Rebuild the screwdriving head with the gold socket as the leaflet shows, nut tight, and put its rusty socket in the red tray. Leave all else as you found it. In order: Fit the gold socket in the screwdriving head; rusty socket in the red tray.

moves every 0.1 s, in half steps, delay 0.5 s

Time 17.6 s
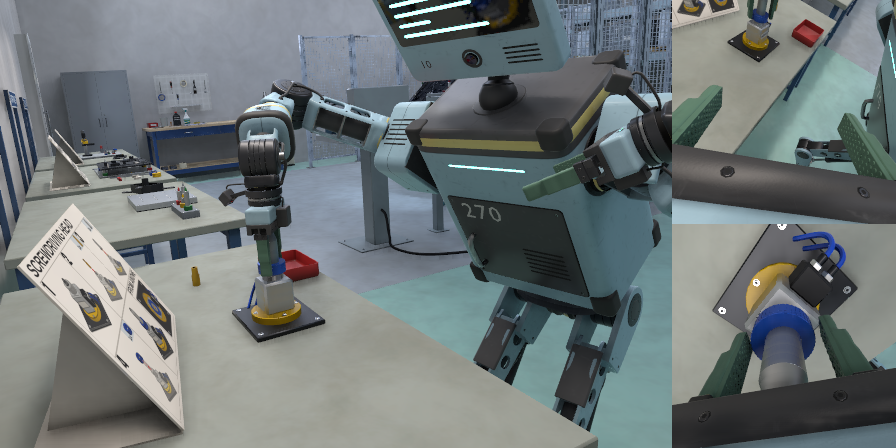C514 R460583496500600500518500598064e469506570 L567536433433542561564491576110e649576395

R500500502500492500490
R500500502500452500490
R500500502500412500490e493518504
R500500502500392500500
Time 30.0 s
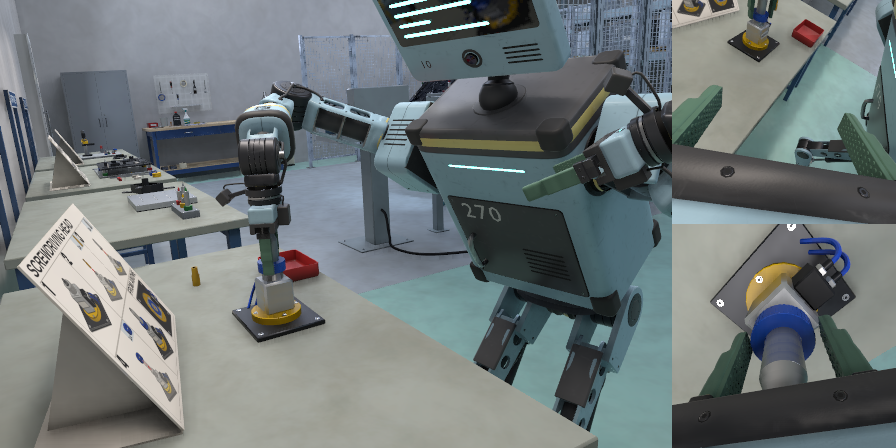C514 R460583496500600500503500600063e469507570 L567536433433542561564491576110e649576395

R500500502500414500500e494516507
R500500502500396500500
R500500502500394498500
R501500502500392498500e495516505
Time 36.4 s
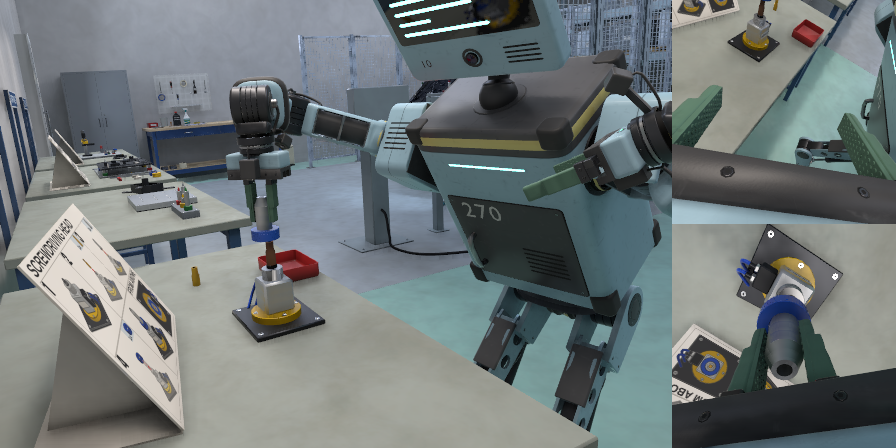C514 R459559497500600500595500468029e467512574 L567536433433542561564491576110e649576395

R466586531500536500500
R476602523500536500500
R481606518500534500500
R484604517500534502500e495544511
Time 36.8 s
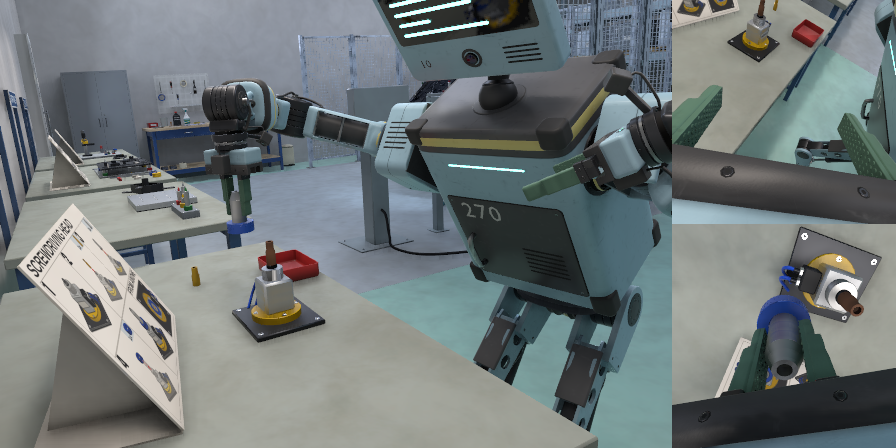C514 R443559511500600500583500445029e468514583 L567536433433542561564491576110e649576395

R486598515500532502500
R489580512500524500500
R492558508500516500500
R497538503500508500500
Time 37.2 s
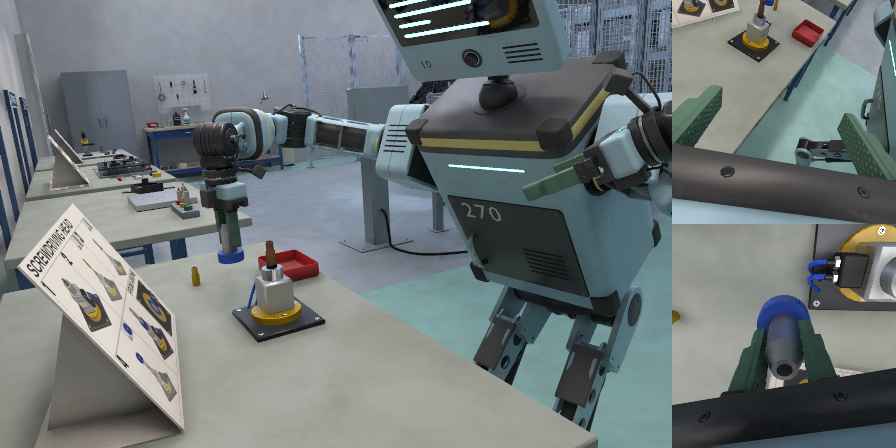C514 R436578518501600500565500424029e468521588 L567536433433542561564491576110e649576395

R500526502
R500518500
R500516500
R500512500
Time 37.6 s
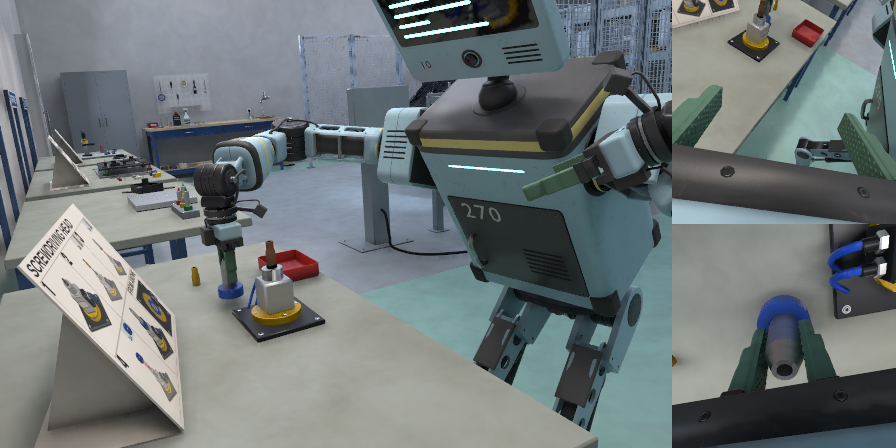C514 R432597521500600500548500412029e467529589 L567536433433542561564491576110e649576395

R500508500500500500521
hold
hold
hold
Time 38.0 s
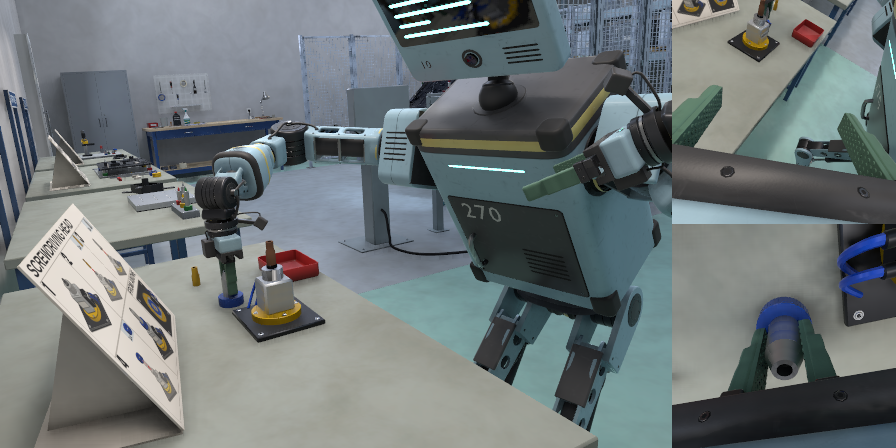C514 R432603521500600500546500411029e466530588 L567536433433542561564491576110e649576395

hold
hold
R500476500
R500450500500500502496
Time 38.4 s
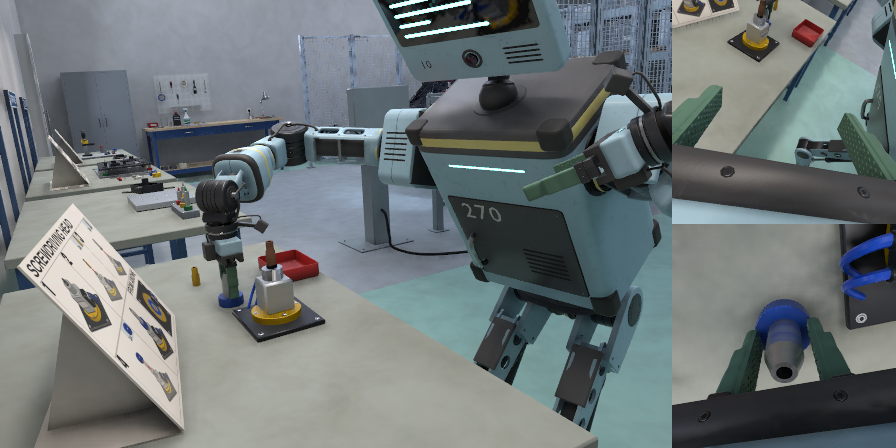C514 R432604521500600500546500411043e466531588 L567536433433542561564491576110e649576395

R503420497e507480514
R508402494497498503500
R516394487493494511500
R526396480490490516500
R536400472486488521500
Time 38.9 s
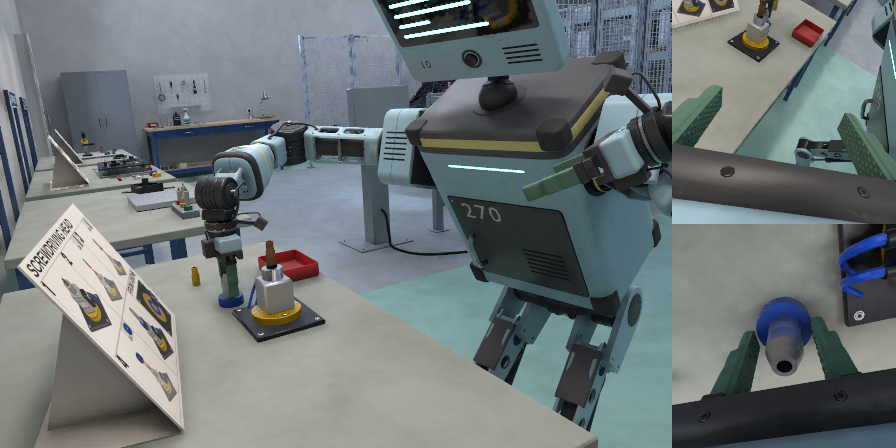C514 R432601521500600500546500411050e466530588 L567536433433542561564491576110e649576395

R547410466486488521500
R566436457486488521500e508482508
R579462446486488521500e502490500
R586486443486490521500
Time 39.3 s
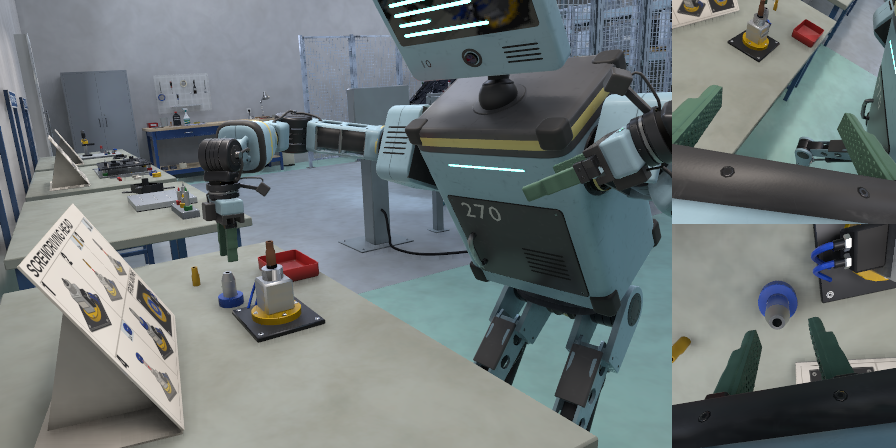C514 R435580519494600496549499413046e468524592 L567536433433542561564491576110e649576395

R585500447487490517500
R568504457490492514500
R546504472494494509500
R522502487
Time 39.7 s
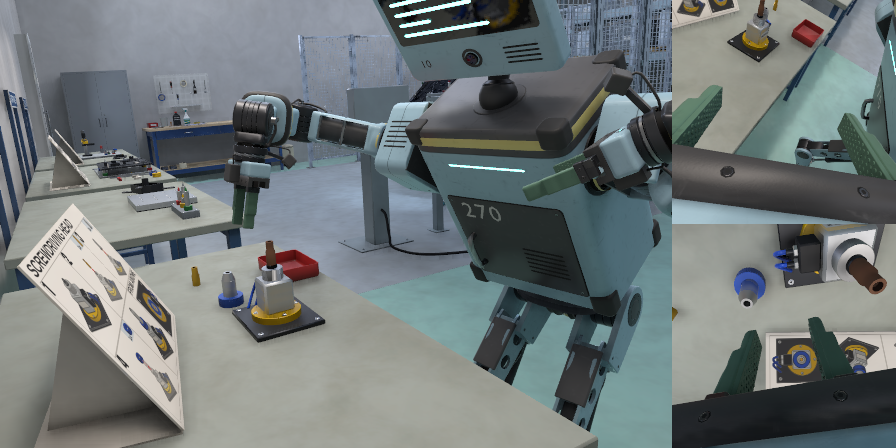C514 R447563511479596484557499418046e471518595 L567536433433542561564491576110e649576395

R507502496498498500500
hold
hold
hold
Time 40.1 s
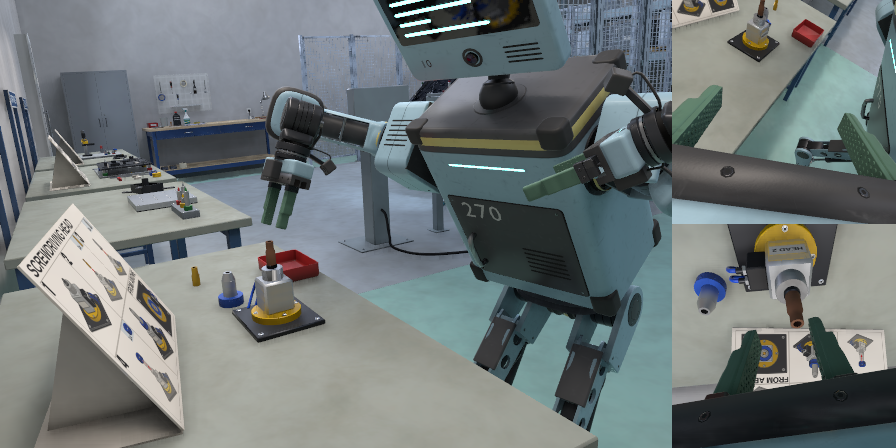C514 R463563501467591475562501421046e471515592 L567536433433542561564491576110e649576395

hold
R493512496500500500494
R486526490
R481536487e491518485
R481540485e491518487
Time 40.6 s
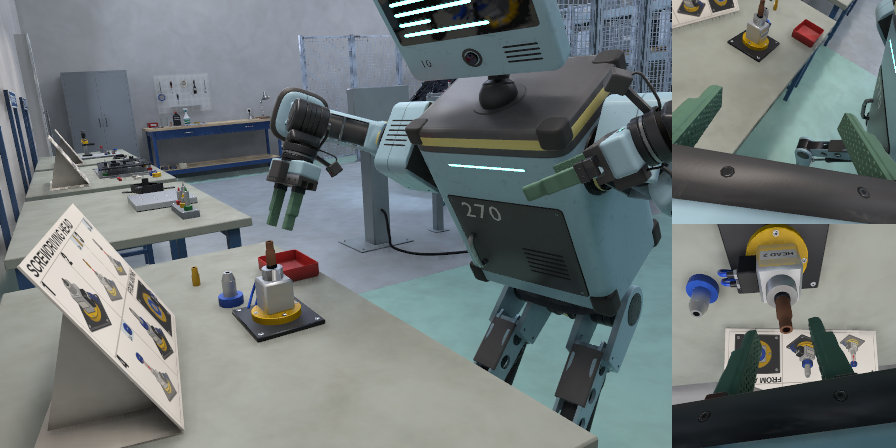C514 R465563500467591474563500422046e470514590 L567536433433542561564491576110e649576395

R483542487e491520485
R486540488
R488534491
R489526493
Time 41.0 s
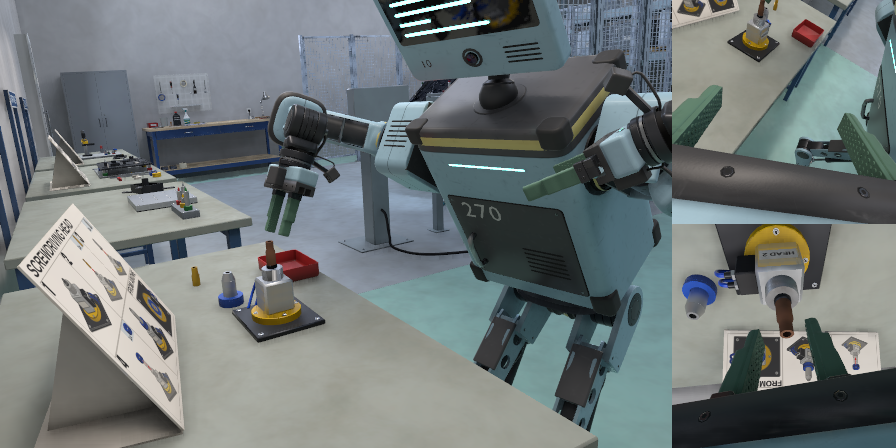C514 R463567498467591474563500422040e470515590 L567536433433542561564492576110e649576395

R495516497
hold
hold
R500498500500500500460
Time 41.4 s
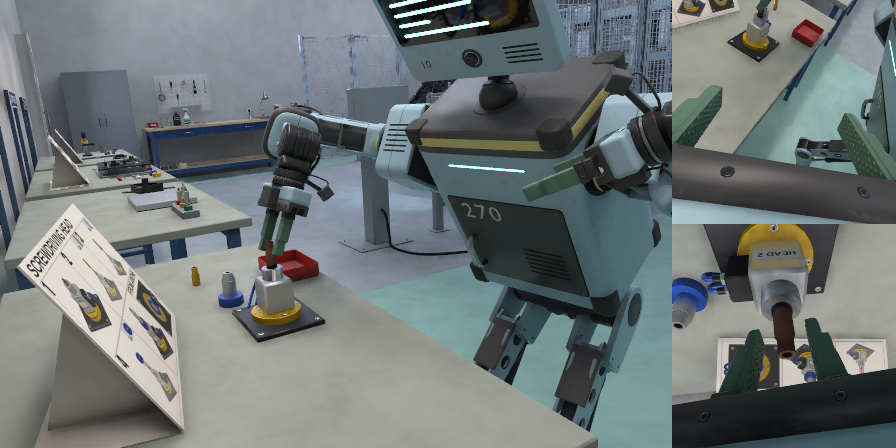C514 R460576496468591474563500422040e468519587 L567536433433542561564491576110e649576395

hold
hold
hold
hold
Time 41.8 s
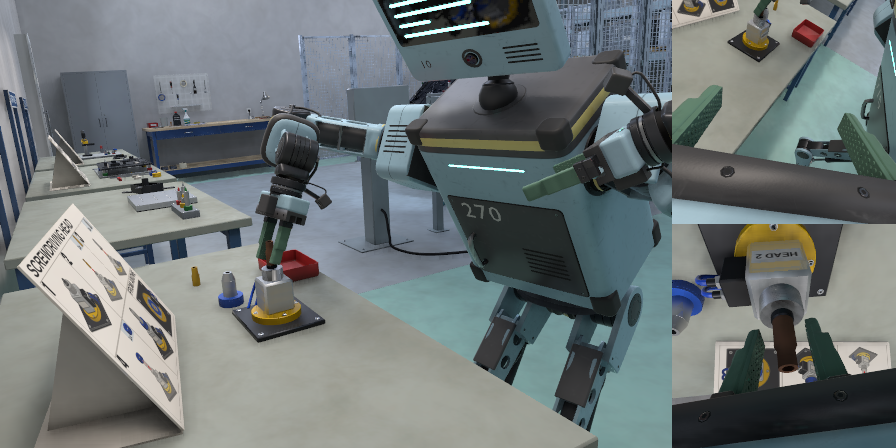C514 R459578495467591474563500422040e467520586 L567536433433542561564491576110e649576395

hold
hold
hold
R500482500
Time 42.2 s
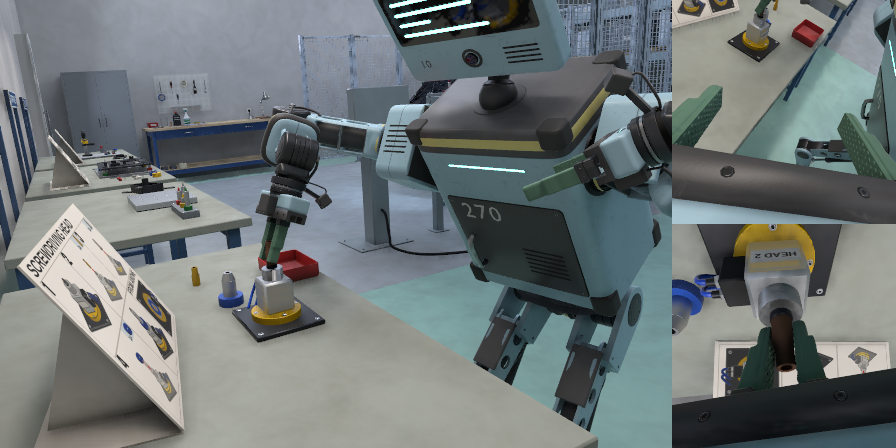C514 R459578495468591473563500422018e467520586 L567536433433542561564491576110e649576395

R500464502
R499450506500504500500
R500448516500508500500
R502462550500514500500e515498541
R502482583500520500500e521518571
R501494603500524500500e530528588
R500498607500524500500e536536587
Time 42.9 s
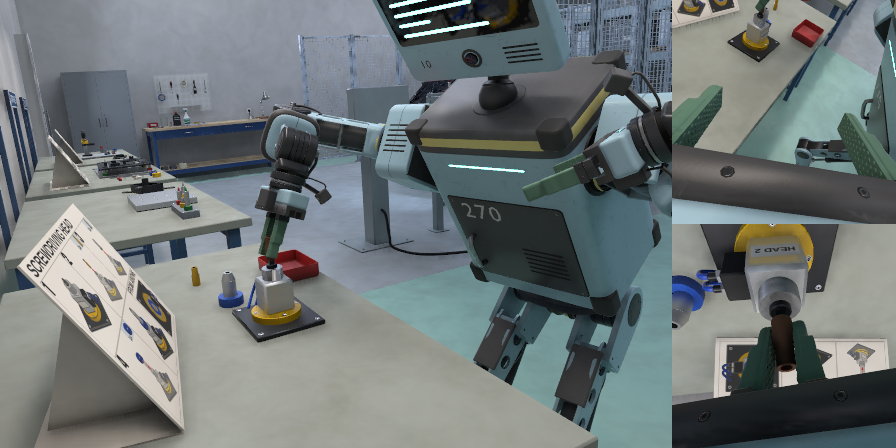C514 R459575495467591474563500422018e468519586 L567536433433542561564491576110e649576395

R502500608502522500500
R503500606502524500500
R503500606500524500500
R502502608500524498500
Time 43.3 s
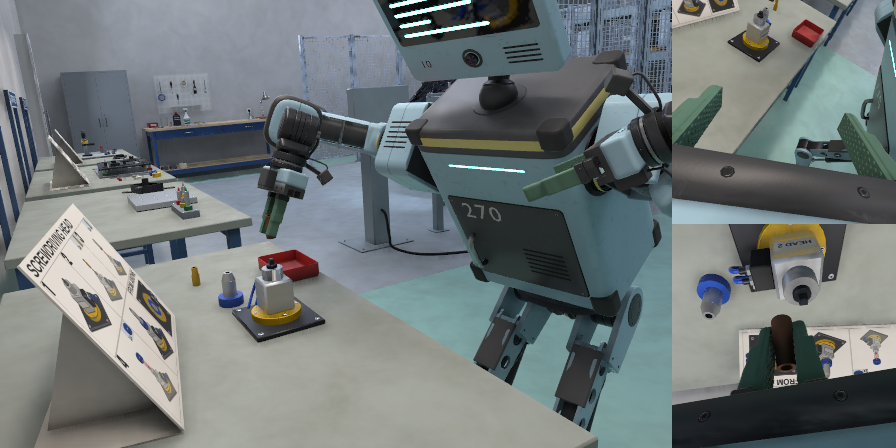C514 R459567505465591477555500416018e471518595 L567536433433542561564491576110e649576395

R502512608502524499500
R501526603502526500500
R500546593502528500500
R501566579502528500500e569552546
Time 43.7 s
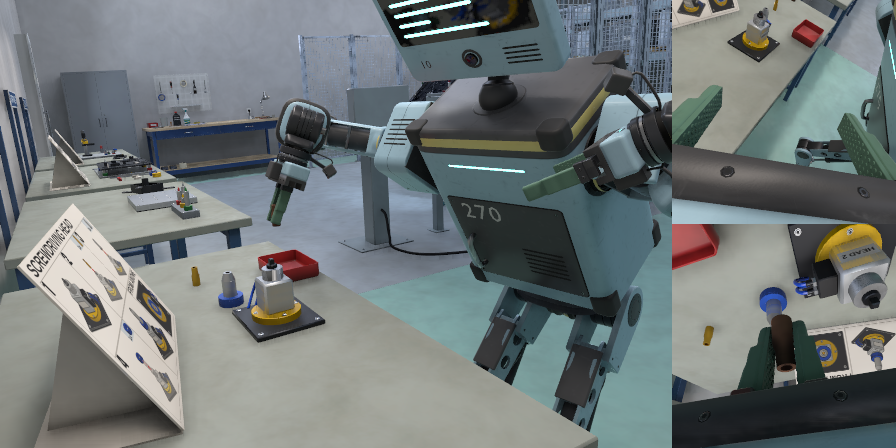C514 R459566528461591483539500408018e480527614 L567536433433542561564491576110e649576395

R502580560502526500500
R500582543500524500500
R500568527500518500500
R502546517500510500500
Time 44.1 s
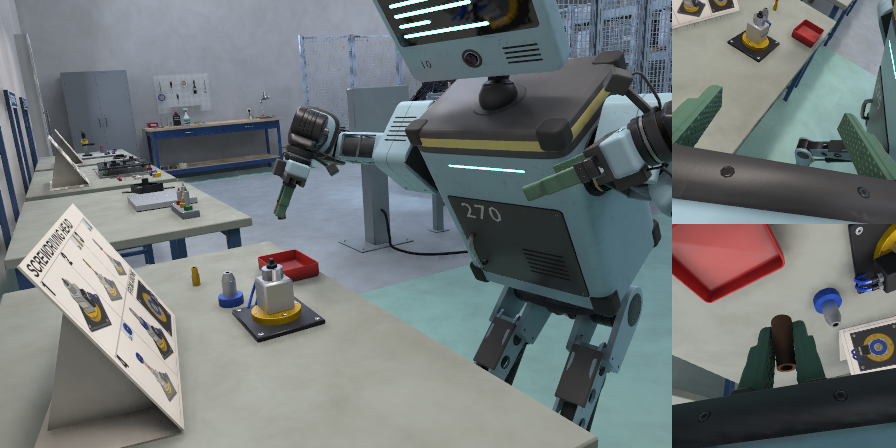C514 R459569551459591490522499402018e494541629 L567536433433542561564491576110e649576395

R502522507500504500500
R501506502500502500500
R500500500
hold
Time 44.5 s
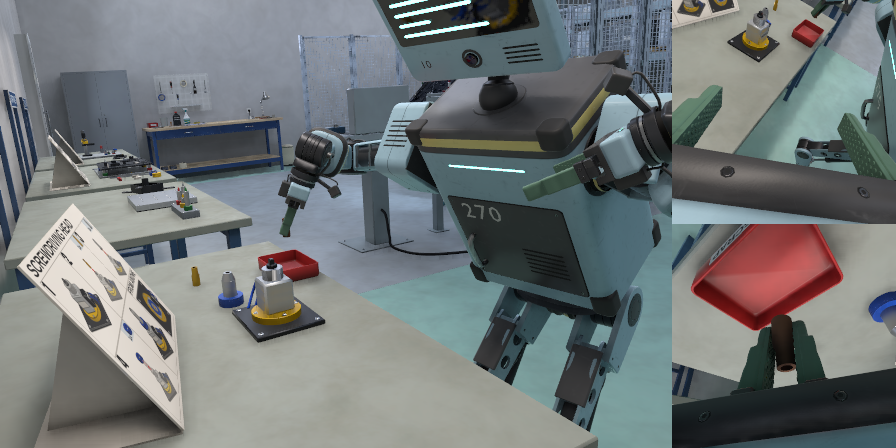C514 R459585564458591499502500400018e506550637 L567536433433542561564491576110e649576395

R500502498
R499514498
R495528497
R495542497
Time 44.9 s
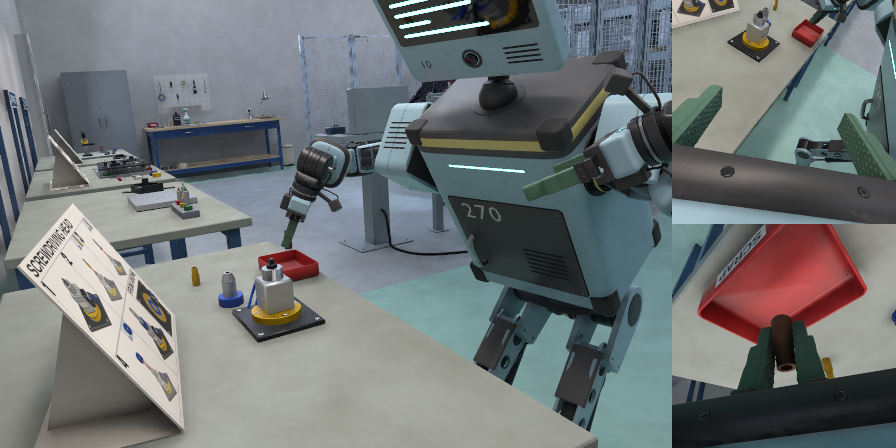C514 R459591567458591501497500400018e509551638 L567536433433542561564491576110e649576395

R498548500
R500542500
R502532500
R502526500
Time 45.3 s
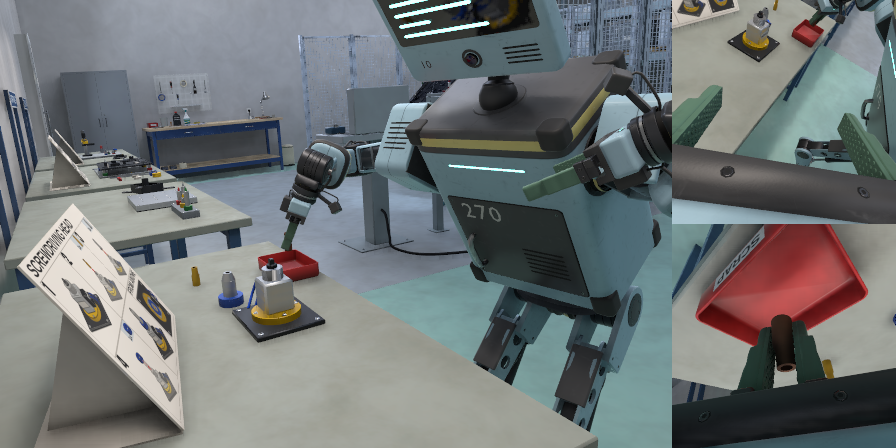C514 R459594566458591501497500400018e509551638 L567536433433542561564491576110e649576395

R500520500
R500512500
R500506500500500500520
hold
